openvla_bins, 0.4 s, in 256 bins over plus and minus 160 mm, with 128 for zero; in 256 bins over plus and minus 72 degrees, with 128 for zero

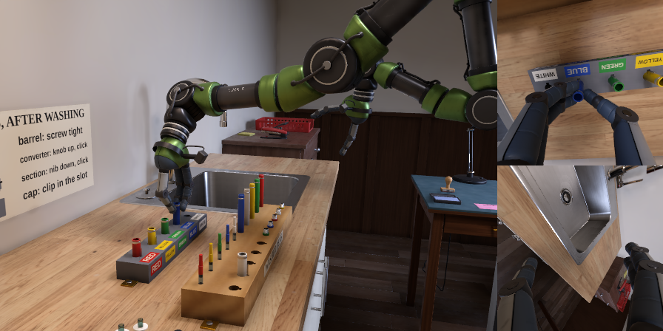R 256 -104 1359, -58 58 57, -53 -80 28, 126, tips 0 -75 146, 12 74 147, -12 74 147. L -164 88 967, 3 97 22, -47 21 -86, 5, tips 0 12 145, 12 -10 147, -12 -10 146. Base. Camera 365, 2 -98 -20

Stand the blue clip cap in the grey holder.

128 128 128 128 128 128 255 128 128 128 128 128 128 128 128 128 128 136 129 128 128 128 0 128 128 128 128 128 128 128 128 128 128 128 128
